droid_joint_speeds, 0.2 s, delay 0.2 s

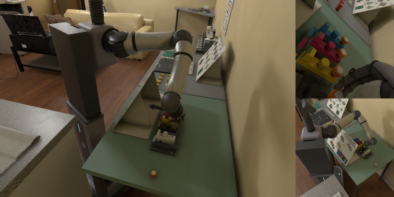R joints 110 52 -77 104 -86 95 14, 93 -507 920, 0 0 -100, 98 18 0, 14, tips 13 24 104, 20 51 105, 6 51 106, -8 36 47. Torso joints 828. Base. Camera -425 -857 1465, 58 60 -56, 73 -69 2

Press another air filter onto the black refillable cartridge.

[0.00, -0.01, 0.02, 0.03, 0.02, -0.03, -0.02, 1.00, 0.000, 0.000, 0.000, 0.000, 0.000, 0.000, 0.000, 0.000, 0.000, 0.000, 0.000, 0.000, 0.000, 0.000, 0.000, 0.00]
